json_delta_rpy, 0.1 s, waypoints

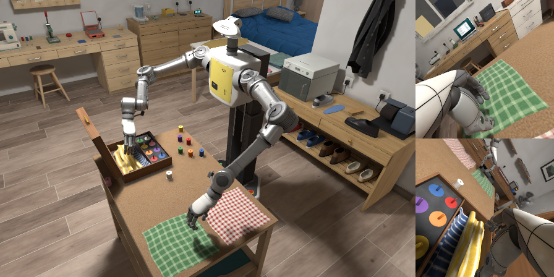R 719 -24 113, 31 -1 -95, 19 98 5, 104, tips 9 -10 133, 25 112 135, 7 112 135, -11 113 131. L 643 575 74, 2 0 -100, -100 1 -2, 36, tips 14 -25 134, 25 -77 135, 7 -77 136, -12 -78 131. Base. Camera 1041 1199 1054, -46 -66 -59, -83 56 2

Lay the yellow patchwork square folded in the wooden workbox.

{"right": {"position": {"x": 10.9, "y": 16.5, "z": -31.0}, "rotation": {"roll": 0.0, "pitch": -0.8, "yaw": 1.0}, "grip": 0.99, "thumb": {"thumb_x": 0.4, "thumb_y": 0.4, "thumb_z": 0.1}, "index": {"index_x": -0.1, "index_y": -0.3, "index_z": -0.3}, "middle": {"middle_x": 0.0, "middle_y": 0.2, "middle_z": 0.0}, "ring": {"ring_x": 0.0, "ring_y": 0.2, "ring_z": 0.0}}, "left": {"position": {"x": -0.3, "y": -0.4, "z": 0.1}, "thumb": {"thumb_x": -0.1, "thumb_y": -0.7, "thumb_z": 0.0}, "index": {"index_x": 0.0, "index_y": 0.5, "index_z": 0.1}, "middle": {"middle_x": -0.1, "middle_y": 1.4, "middle_z": 0.1}, "ring": {"ring_x": 0.0, "ring_y": 0.7, "ring_z": 0.0}}, "base": {"forward": -0.4, "left": 0.5, "turn_left": 0.0}}
